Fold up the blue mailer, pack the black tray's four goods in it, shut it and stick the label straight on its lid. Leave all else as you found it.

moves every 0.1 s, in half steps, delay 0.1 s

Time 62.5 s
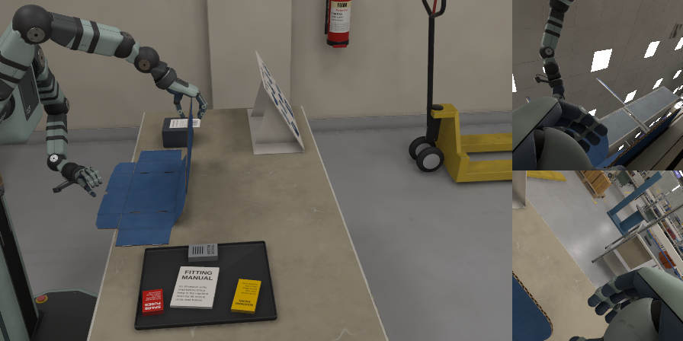C530 R452655608506600501599494514035t512515604i518563605m504563605r490563602e366580574 L362735640562537431475593528035t513485604i518437606m504437605r489436602e309697728

R428546446503468497500e472506405
R416552457503466497500e471514403
R415554461503464497500e470520411
R415554461503464497500e469526412
R416554464503464497500
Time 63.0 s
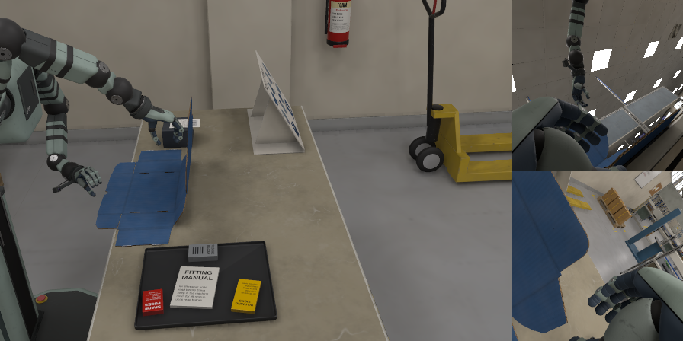C530 R436666594508600504592491537036t512515604i518563605m504563605r490563602e358582549 L362735640562537431475593528035t513485604i518437606m504437605r489436602e309697729

R416552464503464497500
R415554461503464497500
R415554461503464497500
R414552463503464497500
R416552464503464497500e459536456
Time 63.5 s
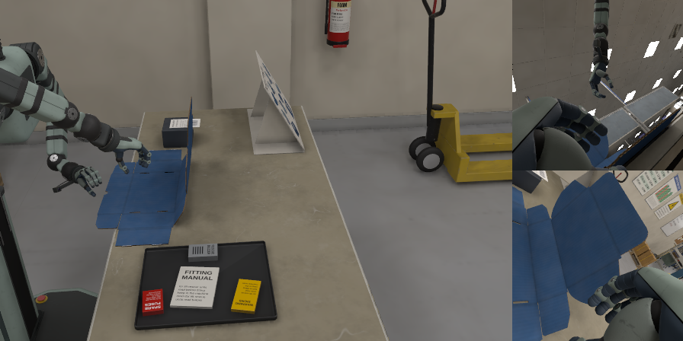C530 R411683582510599511572485568036t512515604i518563605m504563605r490563602e347594526 L362735640562537431475593528035t513485604i518437606m504437605r489436602e309697728

R422550469503466497500e478512482 L499500502
R453530482501480498500e496498499
R484508494
hold
hold
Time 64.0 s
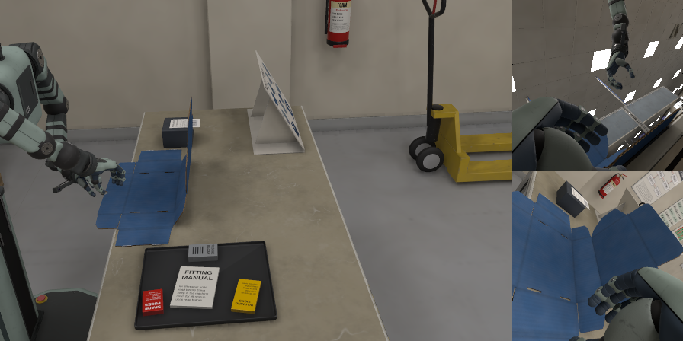C530 R396693576510598515554482582036t512515604i518563605m504563605r490563602e341598520 L362735640562538431475593528035t513485604i518437606m504437605r489436602e309697728

hold
hold
hold
L497500503
hold
hold
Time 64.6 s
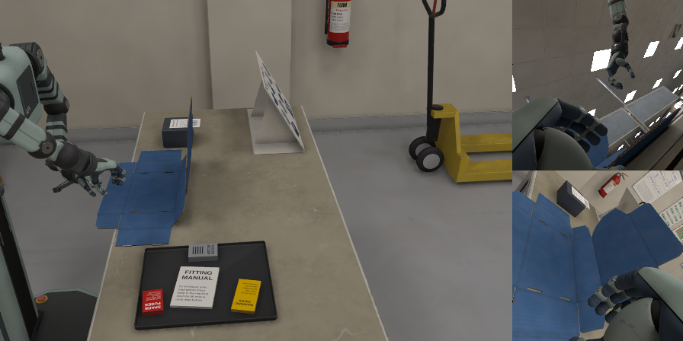C530 R396693576510598515554482582036t512515604i518563605m504563605r490563602e341598520 L362735641562537431475593528035t513485604i518437606m504437605r489436602e309697728

L499500502
hold
Rt500503500i500497500m499497500r500497500 L509500502t500497501i500504500m500504500r500503500
Rt500505500i500495500m499495500r500495500 L526498500t500495501i500506500m500505500r500505500
Rm500495500 L537498502t500495500i500506500m500505500
Rt500504500i500495500m500495500r500495500 L542500503t500494500i500506500m500505500r500505500
Rt500503500i500495500m500495500r500496500 L542500503t500494500i500506500m500505500r500505500
